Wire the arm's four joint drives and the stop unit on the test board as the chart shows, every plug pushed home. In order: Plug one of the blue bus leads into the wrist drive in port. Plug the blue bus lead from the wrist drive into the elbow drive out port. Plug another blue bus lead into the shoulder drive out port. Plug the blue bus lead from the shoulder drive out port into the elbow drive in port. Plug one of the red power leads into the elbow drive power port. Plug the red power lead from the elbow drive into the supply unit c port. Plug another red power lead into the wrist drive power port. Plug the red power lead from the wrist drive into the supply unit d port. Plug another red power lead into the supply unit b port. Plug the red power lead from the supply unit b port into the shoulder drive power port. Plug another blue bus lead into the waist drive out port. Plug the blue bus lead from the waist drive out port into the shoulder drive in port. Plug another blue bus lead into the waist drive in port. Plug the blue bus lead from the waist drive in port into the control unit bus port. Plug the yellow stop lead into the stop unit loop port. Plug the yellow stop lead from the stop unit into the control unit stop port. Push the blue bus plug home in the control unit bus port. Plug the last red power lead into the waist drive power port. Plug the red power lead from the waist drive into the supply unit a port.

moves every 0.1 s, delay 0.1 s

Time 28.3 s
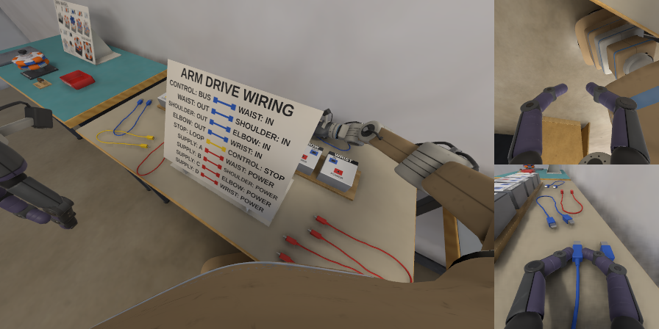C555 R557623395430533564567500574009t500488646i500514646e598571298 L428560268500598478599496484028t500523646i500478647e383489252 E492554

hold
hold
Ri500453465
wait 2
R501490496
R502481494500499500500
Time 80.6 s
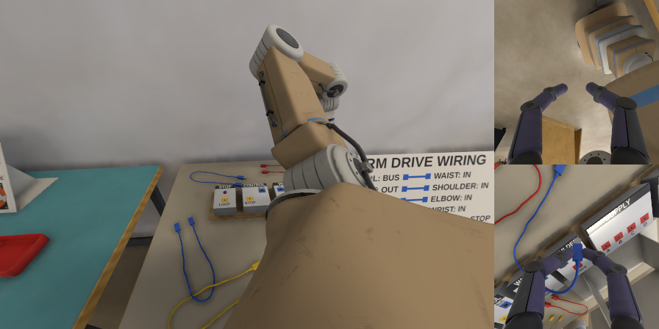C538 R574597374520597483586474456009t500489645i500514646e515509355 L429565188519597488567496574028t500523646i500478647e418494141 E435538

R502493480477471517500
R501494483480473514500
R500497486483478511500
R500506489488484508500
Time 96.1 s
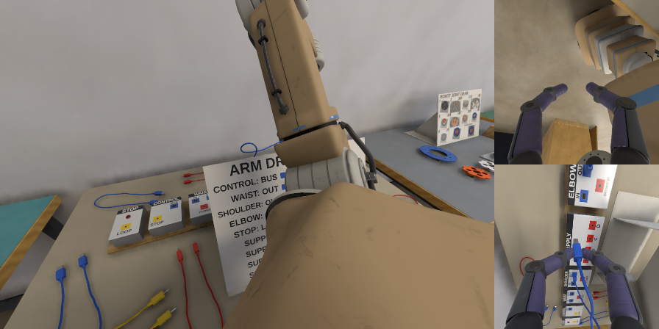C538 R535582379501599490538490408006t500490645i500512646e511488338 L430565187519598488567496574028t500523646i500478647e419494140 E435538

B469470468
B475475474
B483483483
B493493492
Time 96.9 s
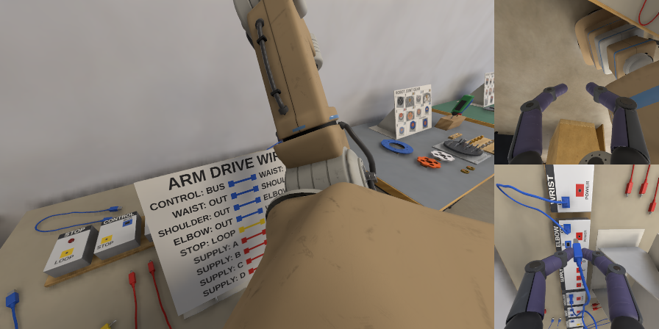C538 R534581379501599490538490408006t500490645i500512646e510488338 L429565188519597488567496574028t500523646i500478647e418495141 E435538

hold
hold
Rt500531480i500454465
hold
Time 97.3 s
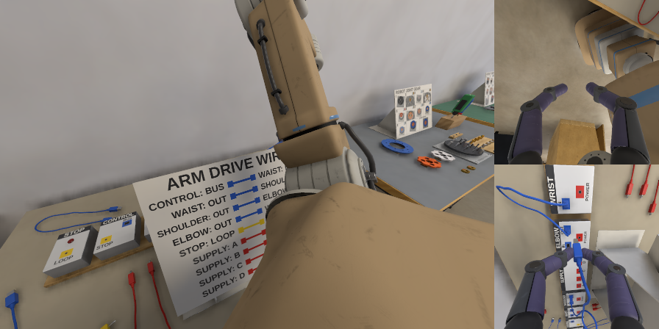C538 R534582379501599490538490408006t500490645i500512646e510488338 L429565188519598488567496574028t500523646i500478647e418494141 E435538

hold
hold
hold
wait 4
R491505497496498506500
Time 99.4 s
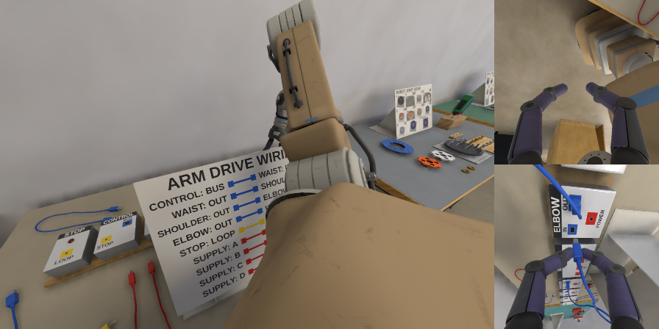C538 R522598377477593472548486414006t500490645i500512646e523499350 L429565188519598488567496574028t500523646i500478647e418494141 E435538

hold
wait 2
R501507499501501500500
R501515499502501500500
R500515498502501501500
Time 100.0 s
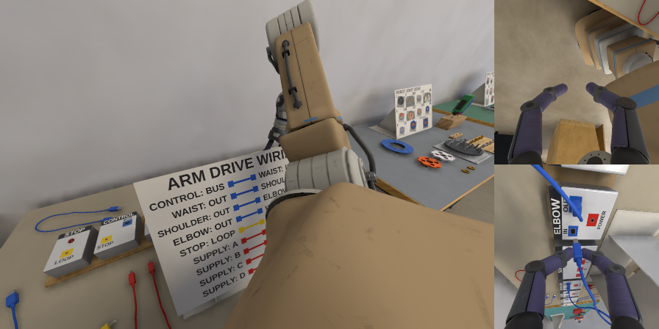C538 R522601377477593473548486413006t500490645i500512646e523500351 L429565188519598488567496574028t500523646i500478647e418494141 E435538

R500512498502501501500
R500509499
R500506499
R501504499
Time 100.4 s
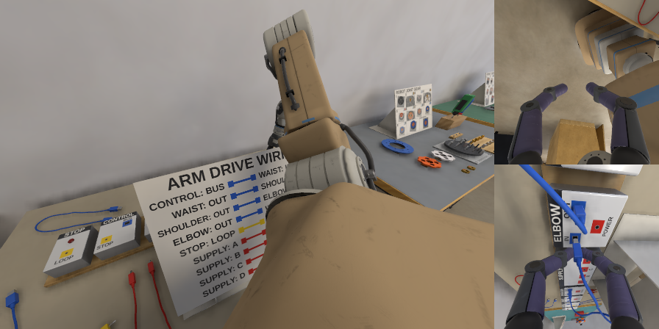C538 R521607377476594475547488412006t500490645i500512646e522503353 L429565187519598488567496574028t500523646i500478647e418494141 E435538

R501504498
R500504498
R500503499
R501503499
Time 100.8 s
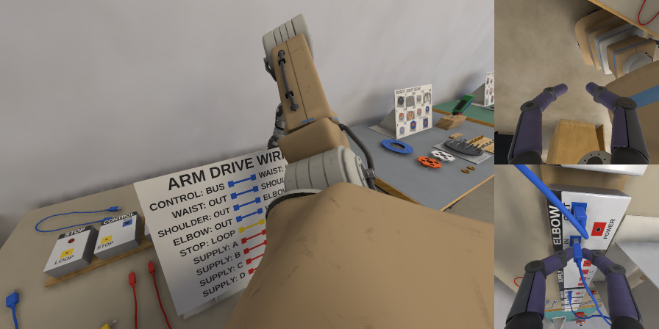C538 R521608377476594475547489412006t500490645i500512646e522505354 L429565188519598488567496574028t500523646i500478647e418495141 E435538

hold
hold
hold
R502499499
R502495499
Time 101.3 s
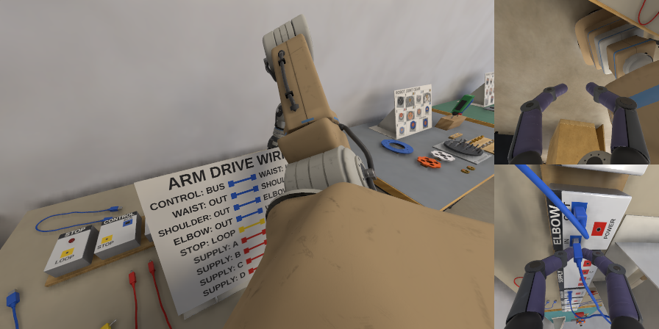C538 R521608377476594475547489412006t500490645i500512646e522505354 L429565188519598488567496574028t500523646i500478647e418495141 E435538

R501494499499500503500
R500494499498501506500
R501496499498501504500
hold
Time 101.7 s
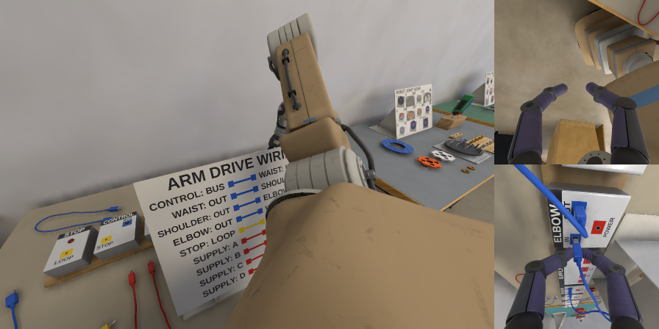C538 R521607377472592474547489412006t500490645i500512646e525504354 L429565188519597488567496574028t500523646i500478647e418494141 E435538

hold
hold
hold
R501499499
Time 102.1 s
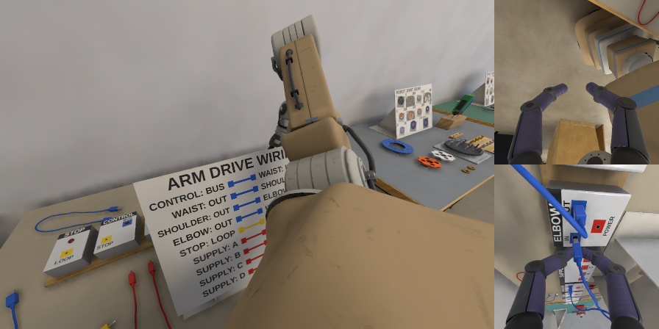C538 R521607377471592473547489412006t500490645i500512646e526505354 L429565187519597488567496574028t500523646i500478647e418494141 E435538

R500500499
R500501498
R501501498
R501502499
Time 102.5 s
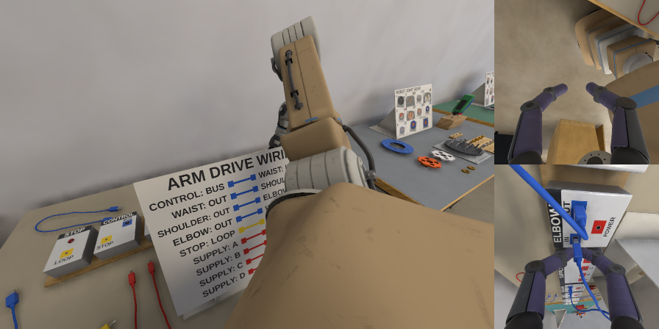C538 R521607377471592473547489412006t500490645i500512646e526505354 L429565187519598488567496574028t500523646i500478647e418494140 E435538

R500503499
R500503499
R500503499
hold
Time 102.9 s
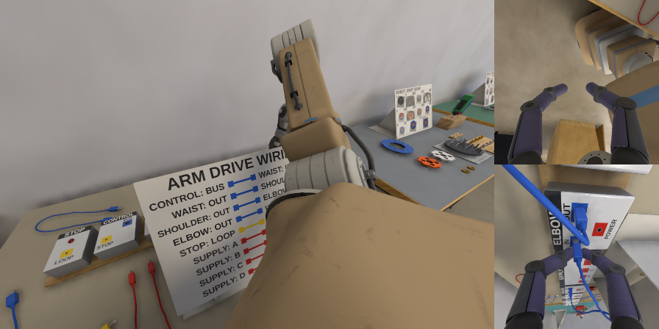C538 R521609377471592473547489412006t500490645i500512646e526506355 L429565188519598488567496574028t500523646i500478647e418494141 E435538

hold
hold
hold
R500506498
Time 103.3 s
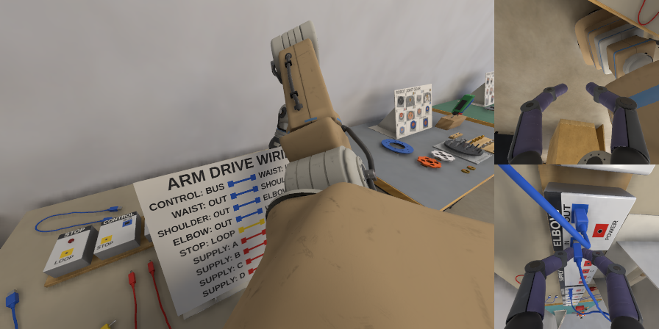C538 R521609377471592473547489412006t500490645i500512646e526507355 L429565188519598488567496574028t500523646i500478647e418494141 E435538

R499512497
R499513497t500530481
R498513497t500531480i500455467
R499512498
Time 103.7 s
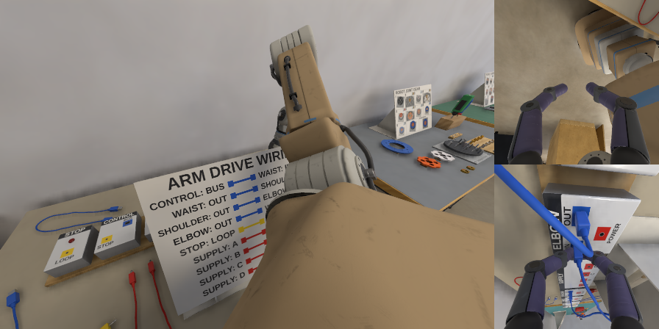C538 R521612378471592473547489412005t500490644i500512645e526509357 L429565188519598488567496574028t500523646i500478647e418495141 E435538

hold
R501511499
R502510499
R502505498
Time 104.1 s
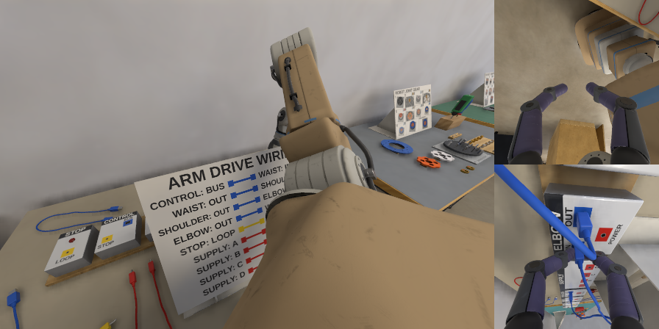C538 R521612378471592473547489412005t500492643i500514645e526509357 L429565188519598488567496574028t500523646i500478647e418495142 E435538

R502501498
R502501498
hold
R501501498500500500500
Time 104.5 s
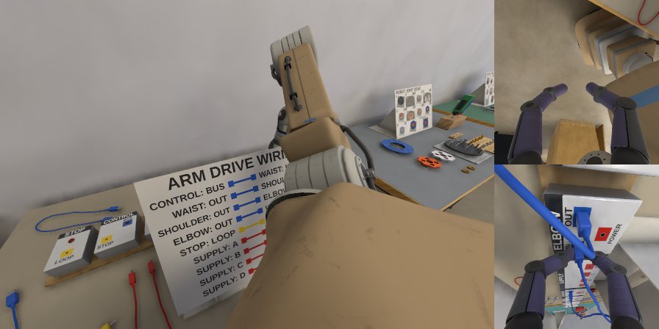C538 R521612378471592473547489412005t500491644i500513646e526509356 L429565188519597488567496574028t500523646i500478647e418494141 E435538

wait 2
R501499498
R502497498
hold
Rt500523487i500463477
R501499498t500508496i500486494
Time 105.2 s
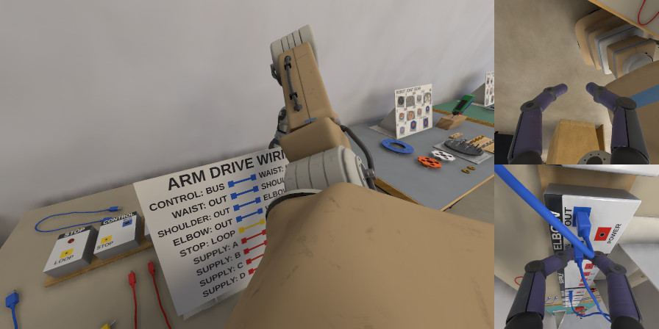C538 R521612377471592473547489412006t500491644i500513646e526508356 L429565188519597488567496574028t500523646i500478647e418494141 E435538

R501500498t500499500i500501500
Rt500497500i500503500
Rt500496500i500505500
R502497499t500493501i500506500
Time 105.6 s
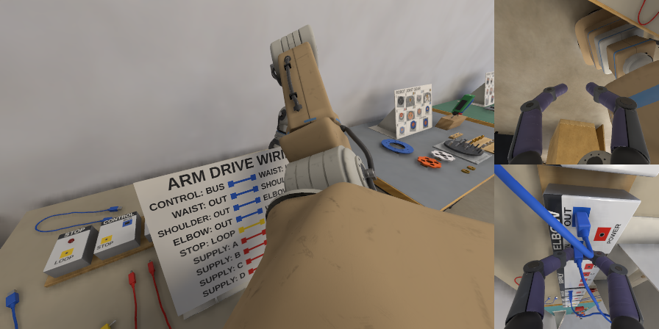C538 R521612377471592473547489412009t500489644i500514646e526508356 L429565187519598488567496574028t500523646i500478647e418494141 E435538

R503491501t500492501i500504500
R505481504t500494501
R508473506t500497501
R509470507
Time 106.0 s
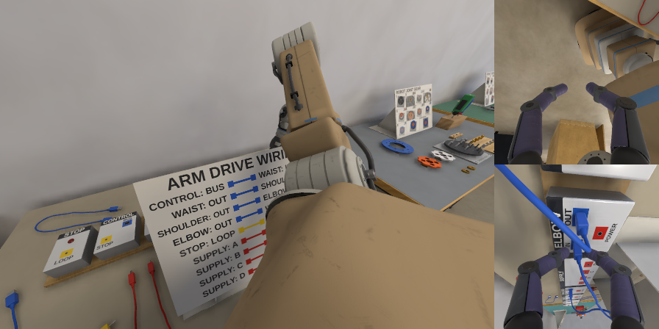C538 R523608378471592473547489412023t500480645i500520646e527507355 L429565187519597488567496574028t500523646i500478647e418494140 E435538

R509471506
R506481503
hold
hold
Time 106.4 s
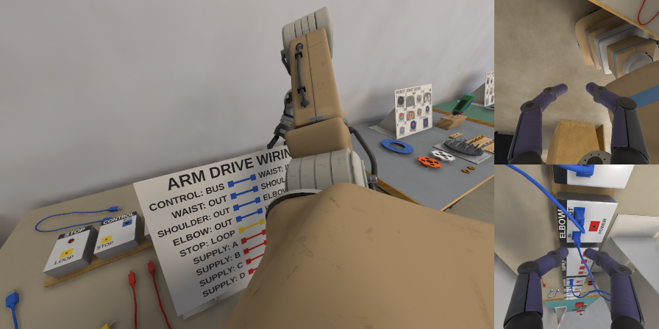C538 R526598381471592473547489412024t500479646i500520646e531502352 L429565187519597488567496574028t500523646i500478647e418494141 E435538

R500499499
R502498499500500499500t500499500i500501500
R508493497501499493500
R515487495501497485500
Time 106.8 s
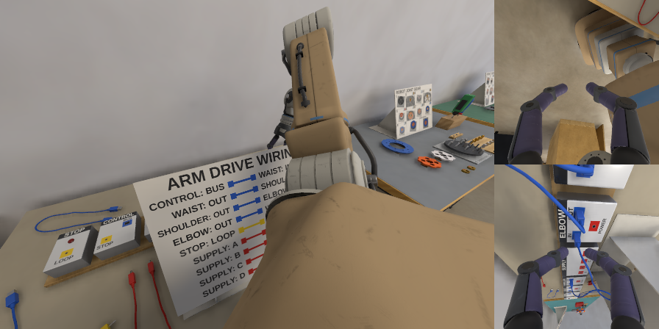C538 R526597381472592473547488412024t500479646i500520646e531502352 L429565187519597488567496574028t500523646i500478647e418494141 E435538

R521478493502496477500
R525471491502496472500e446487481
R525461488501498468500
R524454487501500467500
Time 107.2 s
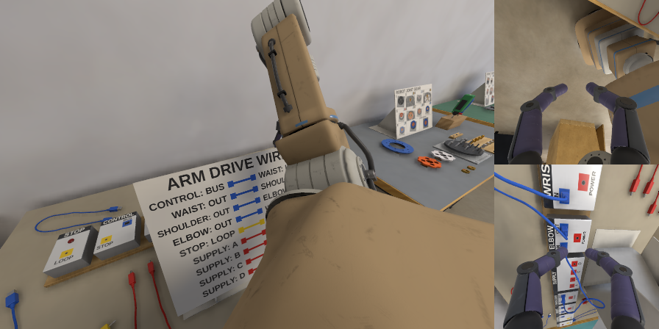C538 R534591380497597475546479414026t500478646i500521646e513496346 L429565187519598488567496574028t500523646i500478647e418494140 E435538

R518455487501501471500
R514459488500503476500
R510467490500504481500
R507476493500503487500
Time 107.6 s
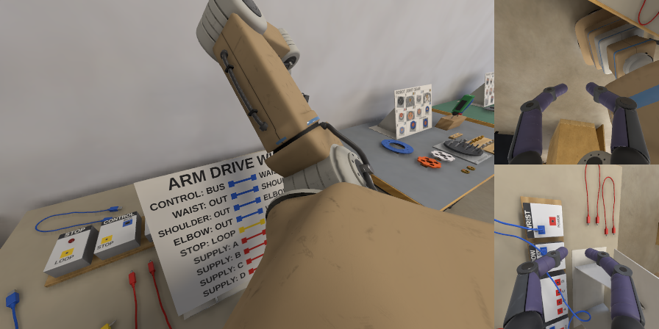C538 R545571374541588476531462413026t500478646i500521646e492497336 L429565188519597488567496574028t500523646i500478647e418494141 E435538

R504486495500501493500
R502494498500500497500
hold
hold
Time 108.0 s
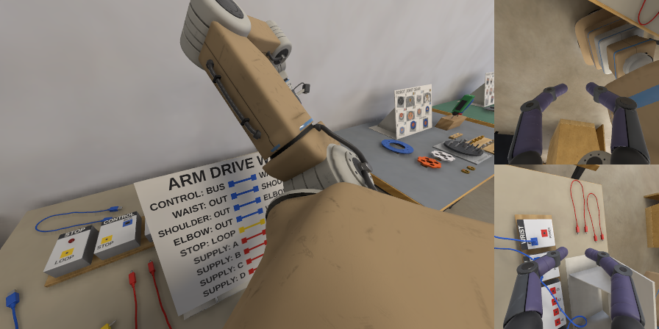C538 R546564373551582476523459412026t500478646i500521646e487498333 L429565188519598488567496574028t500523646i500478647e418494141 E435538

hold
hold
R501499498
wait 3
B499498497
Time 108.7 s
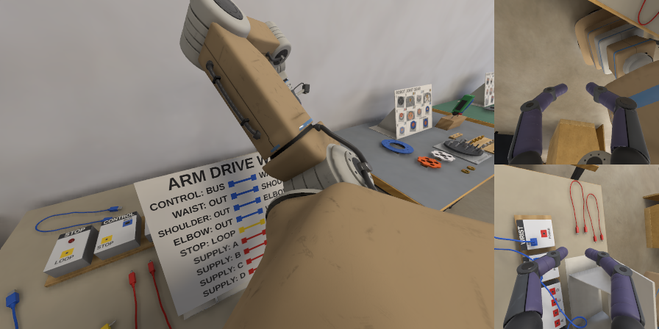C538 R547565373552582475523459412026t500478646i500521646e487498333 L429565188519598488567496574028t500523646i500478647e418494141 E435538

B495493489
B491486477
B486479465
B481472454
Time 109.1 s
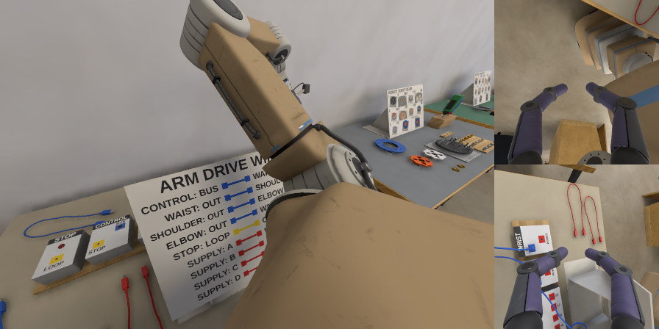C538 R547564373552582475523459412026t500478646i500521646e488498334 L429565188519597488567496574028t500523646i500478647e419495141 E435538

B476466443
B473461436
B470457429
B467455424
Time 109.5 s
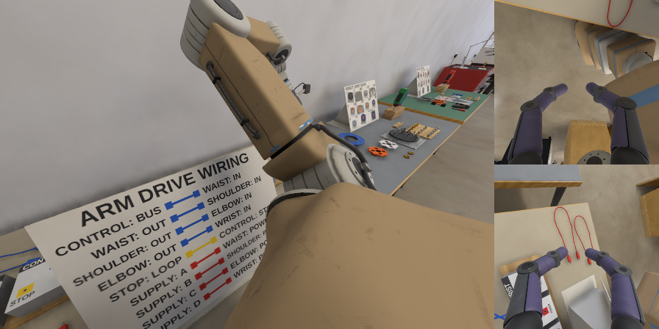C538 R547564372552582475523459412026t500478646i500521646e488498333 L429565187519597488567496574028t500523646i500478647e419494141 E435538

B466454422
B467455424
B468455424
B470457428
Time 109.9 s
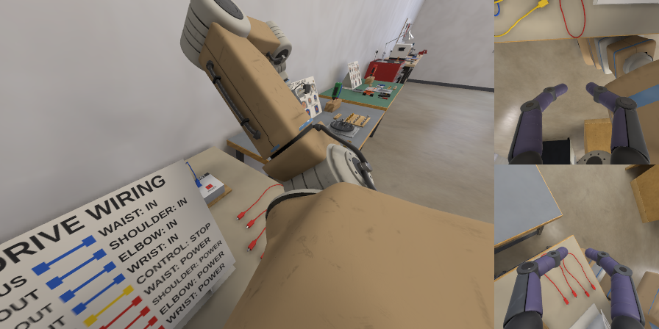C539 R547565372552582475523459412026t500478646i500521646e487498333 L429565187519597488567496574028t500523646i500478647e418494140 E435538

B472461435
B476466443
B481472454
B485478464
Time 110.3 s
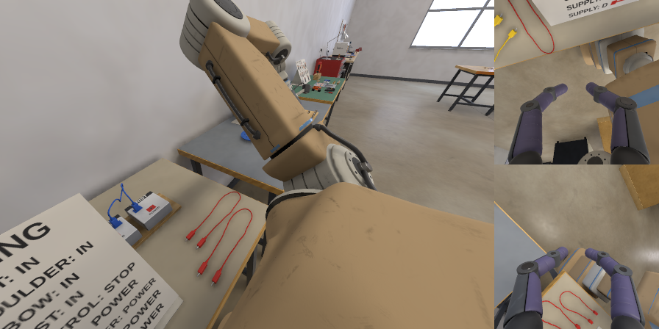C539 R546565372551582475523459412026t500478646i500521646e486498332 L429564187518597488567497574028t500523646i500478647e417495140 E435538

B490485476
B495492488
hold
hold
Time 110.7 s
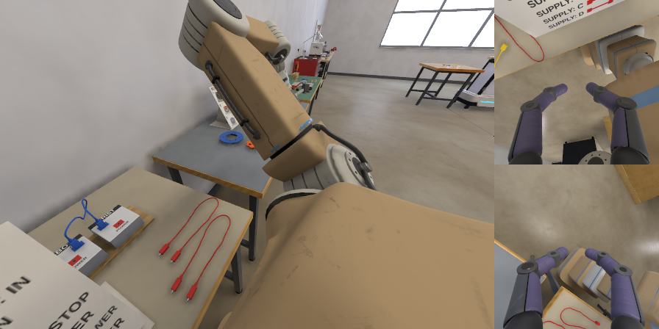C539 R546565372552582475523459412026t500478646i500521646e486498332 L428565187519597488567496574028t500523646i500478647e417495140 E435538

hold
hold
hold
E511502
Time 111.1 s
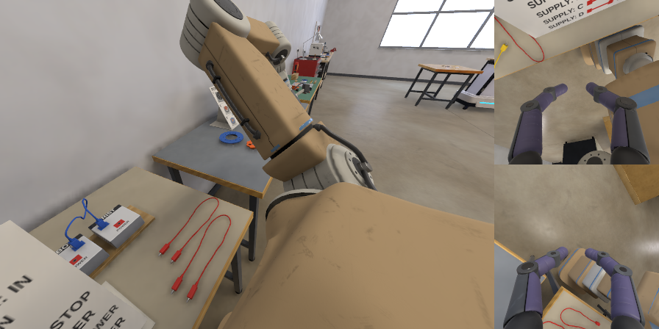C538 R547565373552582475523459412026t500478646i500521646e487498333 L429565188519597488567496574028t500523646i500478647e418494141 E435538

E536506
E570512
E602517
E622521
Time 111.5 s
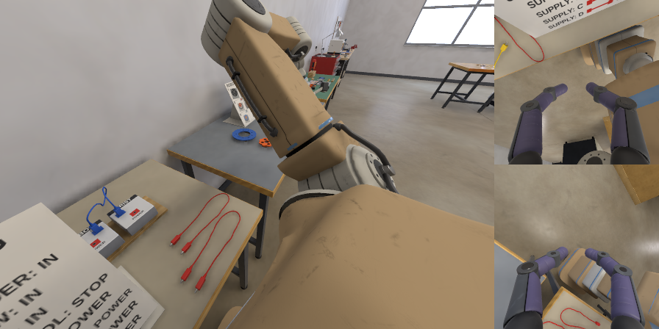C539 R558564369550582471516459410026t500478646i500521646e495498334 L426564193518598486573496568028t500523646i500478647e412494148 E440539

E626522
E614520
E586515
hold
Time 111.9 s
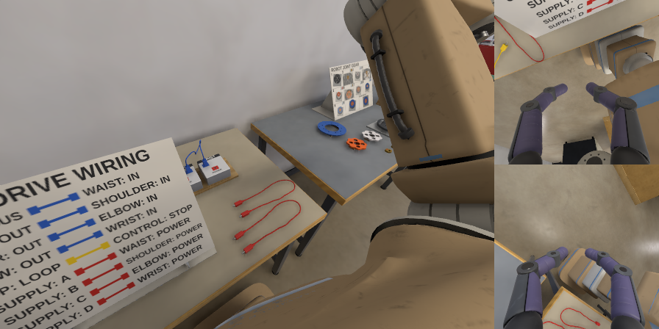C544 R619562324529582451471459414026t500478646i500521646e548496324 L419562234509598480597496524028t500523646i500478647e384492201 E469544

hold
hold
hold
hold
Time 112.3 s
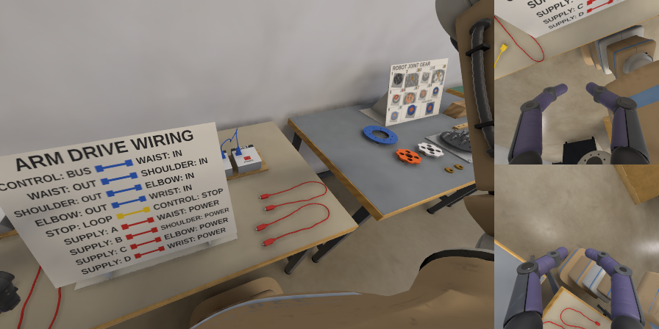C547 R638561294517582445452459423026t500478646i500521646e568495311 L423562253504598478600496501028t500523646i500478647e381491229 E482546

hold
hold
R497488495497503495500
R495475491493506489500
R494463487490510483500
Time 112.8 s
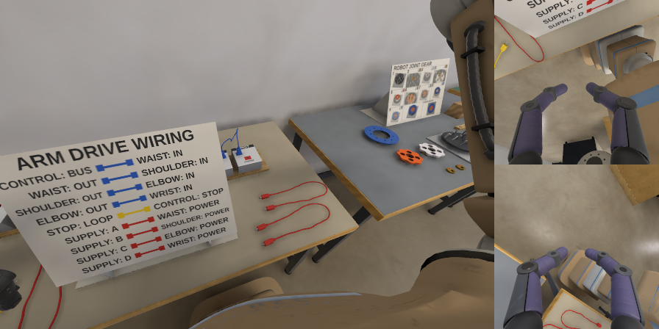C547 R637558293520579442447459426026t500478646i500521646e567496311 L423562253504598478600496501028t500523646i500478647e381491229 E482546

R492456482487514477500
R491454479487518472500
R491456478488520468500
R489460476489521466500
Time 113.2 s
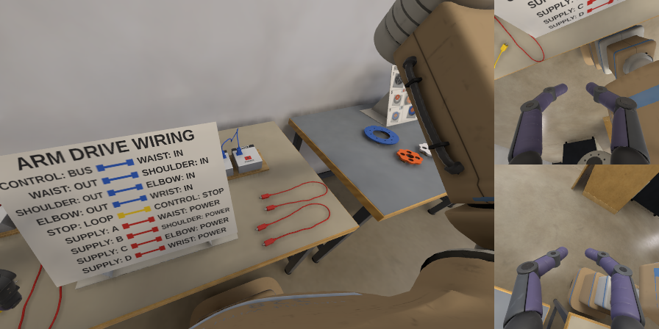C547 R635540285530559425420472446026t500478646i500521646e555502314 L423562253504598478600496501028t500523646i500478647e381491229 E482546

R486463474490522465500
R481465475490521465500
R475466477489520466500
R466465480488520466500
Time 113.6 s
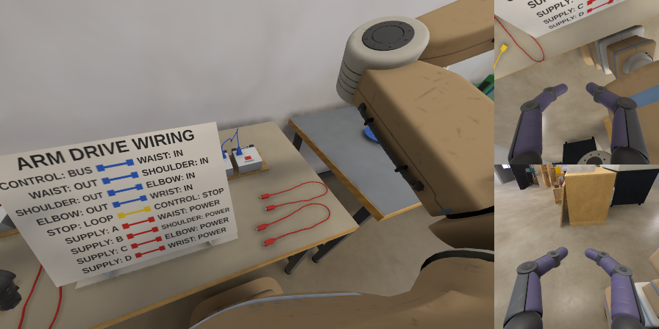C547 R627523274527532409404514476026t500478646i500521646e548518319 L423562253504598478600496501028t500523646i500478647e381491229 E482546

R459466484488520466500
R453469489487520468500
R448471493487519470500
R445475499487518472500
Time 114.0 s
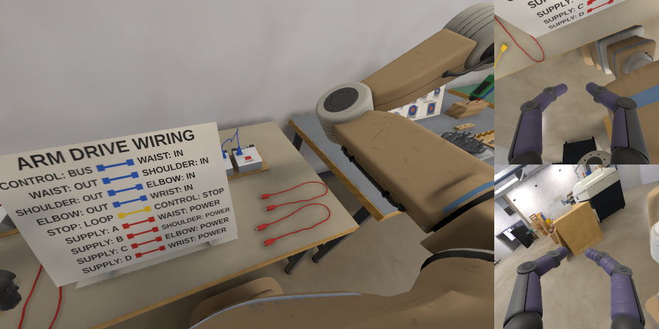C547 R609509268510507401418556496026t500478646i500521646e548540322 L423562253504598478600496501028t500523646i500478647e381491229 E482546

R443479504487518474500
R444484508488517477500
R442486511488516477500
R443491515488516478500
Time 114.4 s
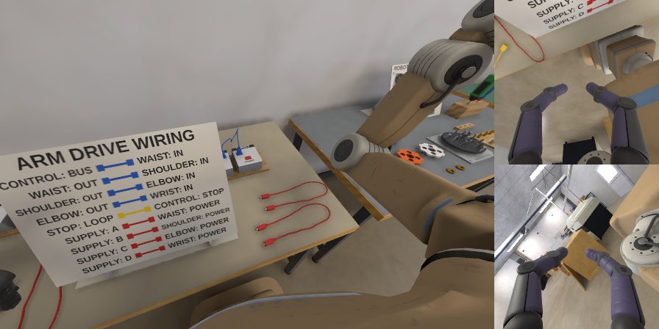C547 R583500271486491401444583500026t500478646i500521646e565566319 L423562253504598478600496501028t500523646i500478647e381491229 E482546

R443495519488516479500
R443498522488516480500
R444501523489516480500
R446506525489517480500
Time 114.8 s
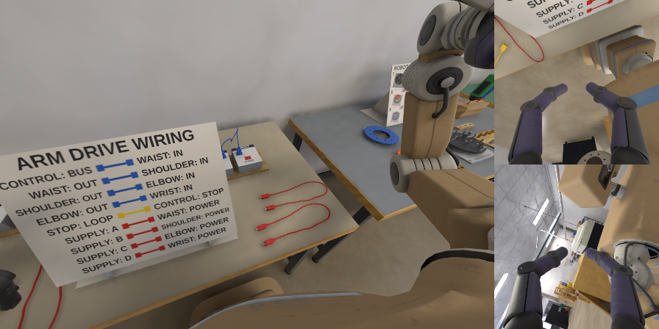C547 R558499280463483409471596493026t500478646i500521646e597569310 L423562253504598478600496501028t500523646i500478647e381491229 E482546

R447510528489517481500
R448513530489517481500
R451515530490516481500
R453520532490516480500
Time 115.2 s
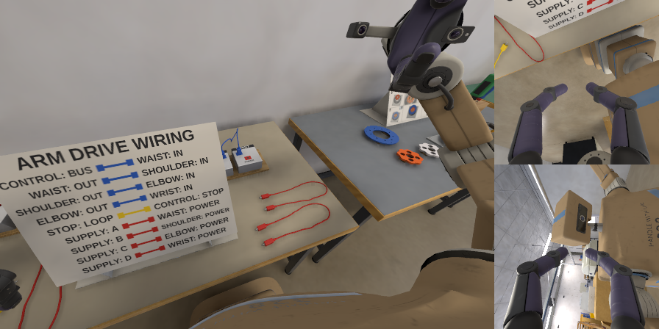C547 R535504292440483422497598481026t500478646i500521646e612555305 L423562253504598478600496501028t500523646i500478647e381491229 E482546

R456525533490516480500
R459528534490517480500
R462531533490516480500
R466535532491516480500
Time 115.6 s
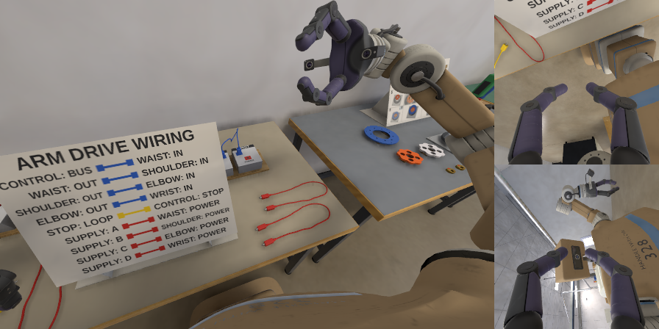C547 R516516307422492438519591464026t500478646i500521646e612547307 L423562253504597478600496501028t500523646i500478647e381491229 E482546

R470539532491516480500
R476542530490515480500
R480547529490515479500
R483550528490515478500
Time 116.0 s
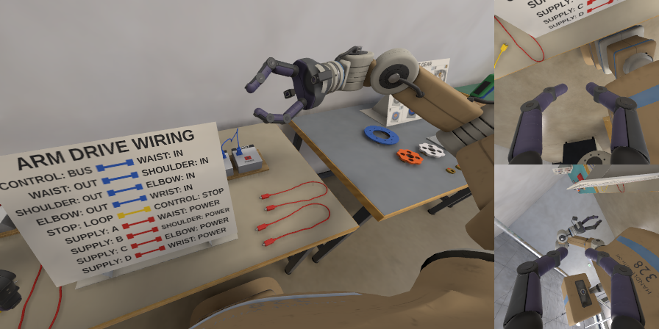C547 R504531319412505452533578448026t500478646i500521646e609544310 L423562253504598478600496501028t500523646i500478647e381491229 E482546

R488550526491515479500
R496554522491515478500
R503556516490514478500
R508556512490513478500
